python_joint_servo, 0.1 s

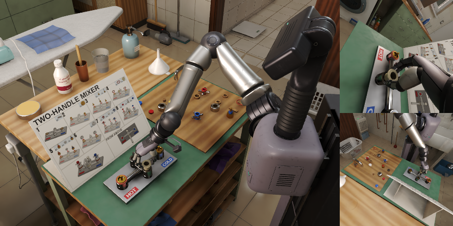R joints 132 44 29 126 -129 -31 79, 459 -106 85, 0 0 -100, 93 37 0, 28, tips 13 18 104, 20 58 105, 5 60 105, -8 37 47. Torso joints 747. Base. Camera 302 625 1000, 7 -74 -67, -100 -9 -1
arm.servo_j([2.301, 0.773, 0.504, 2.206, -2.257, -0.547, 1.384])
arm.gripper.move(0.028)
arm.move_thumb(0.013, 0.018, 0.104)
arm.move_index(0.020, 0.058, 0.105)
arm.move_middle(0.005, 0.060, 0.105)
arm.move_ring(-0.008, 0.037, 0.047)
torso.move(0.747)
base.move(0.000, 0.000, 0.000)

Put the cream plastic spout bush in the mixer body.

arm.servo_j([2.293, 0.776, 0.506, 2.207, -2.268, -0.550, 1.390])
arm.gripper.move(0.014)
arm.move_thumb(0.013, 0.035, 0.100)
arm.move_index(0.019, 0.049, 0.103)
arm.move_middle(0.005, 0.052, 0.102)
